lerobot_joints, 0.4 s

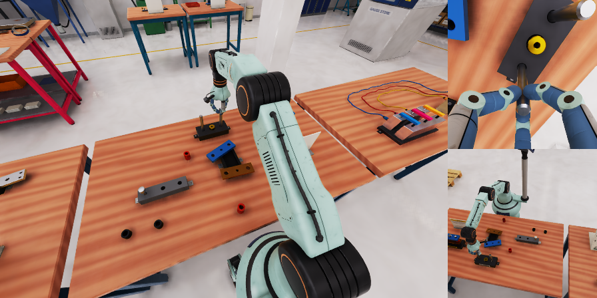R joints 2 51 49 0 75 -2, 665 -28 137, 1 0 -100, 100 0 1, 8, tips 0 -10 145, 10 4 145, -13 8 146. Torso joints 313. Base. Head -20 52. Camera 38 184 659, 58 -21 -78, -35 -94 0
{"j1.pos": 2.5, "j2.pos": 51.2, "j3.pos": 48.6, "j4.pos": 0.3, "j5.pos": 74.7, "j6.pos": -2.3, "grip.pos": 6, "thumb_x.pos": 0.0, "thumb_y.pos": -9.8, "thumb_z.pos": 145.0, "index_x.pos": 9.7, "index_y.pos": 4.5, "index_z.pos": 145.1, "middle_x.pos": -13.0, "middle_y.pos": 8.4, "middle_z.pos": 145.8, "t1.pos": 312.6, "forward.pos": 0.0, "left.pos": 0.0, "turn_left.pos": 0.0, "pan.pos": -20.2, "tilt.pos": 51.6}

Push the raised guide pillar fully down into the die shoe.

{"j1.pos": 2.5, "j2.pos": 52.6, "j3.pos": 49.0, "j4.pos": 0.4, "j5.pos": 73.5, "j6.pos": -2.3, "grip.pos": 20, "thumb_x.pos": 0.0, "thumb_y.pos": 15.4, "thumb_z.pos": 127.6, "index_x.pos": -23.6, "index_y.pos": -13.3, "index_z.pos": 116.0, "middle_x.pos": 20.6, "middle_y.pos": -11.6, "middle_z.pos": 118.0, "t1.pos": 311.9, "forward.pos": 0.0, "left.pos": 0.1, "turn_left.pos": 0.0, "pan.pos": -20.2, "tilt.pos": 51.6}
